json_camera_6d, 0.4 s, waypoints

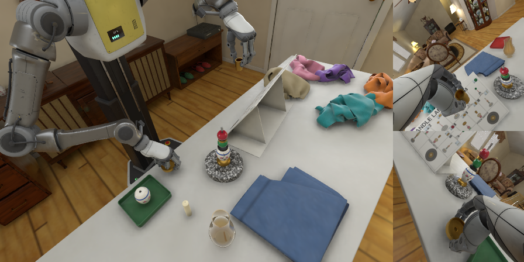R -119 141 844, 13 70 70, 96 8 -26, 52, tips 13 15 134, 26 83 135, 7 83 135, -11 46 60. L 154 -253 722, 13 70 70, -66 -47 59, 20, tips 16 -33 134, 26 -71 135, 8 -68 136, -11 -47 60. Camera 1492, -12 -70 -70
{"right": {"position": [-0.119, 0.141, 0.844], "rotation": [0.239, -0.709, 0.663, 0.963, 0.085, -0.256], "gripper": 0.052, "thumb": [0.013, 0.015, 0.134], "index": [0.026, 0.083, 0.135], "middle": [0.007, 0.083, 0.135], "ring": [-0.011, 0.046, 0.060]}, "left": {"position": [0.154, -0.253, 0.722], "rotation": [-0.742, 0.537, -0.402, -0.658, -0.470, 0.588], "gripper": 0.020, "thumb": [0.016, -0.033, 0.134], "index": [0.026, -0.071, 0.135], "middle": [0.008, -0.068, 0.136], "ring": [-0.011, -0.047, 0.060]}}

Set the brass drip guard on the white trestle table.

{"right": {"position": [-0.119, 0.143, 0.845], "rotation": [0.239, -0.709, 0.663, 0.963, 0.085, -0.256], "gripper": 0.037, "thumb": [0.013, 0.030, 0.132], "index": [0.025, 0.076, 0.134], "middle": [0.007, 0.075, 0.133], "ring": [-0.011, 0.046, 0.060]}, "left": {"position": [0.154, -0.254, 0.722], "rotation": [-0.742, 0.536, -0.403, -0.658, -0.470, 0.588], "gripper": 0.006, "thumb": [0.013, -0.051, 0.128], "index": [0.024, -0.059, 0.132], "middle": [0.007, -0.062, 0.133], "ring": [-0.011, -0.047, 0.060]}}
